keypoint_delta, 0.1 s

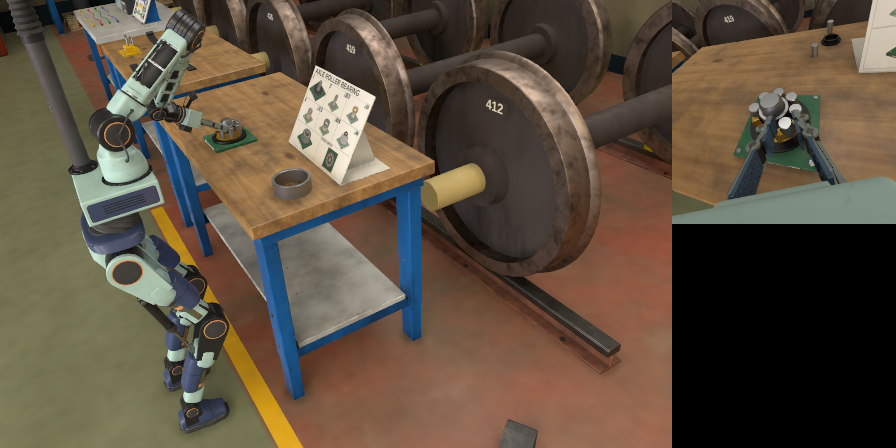R -524 800 1962, 54 57 62, 76 -1 -65, 30. Base. Camera 1730, -5 55 84, 100 9 0

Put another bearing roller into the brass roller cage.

R501483500497501503503501497 B500500500
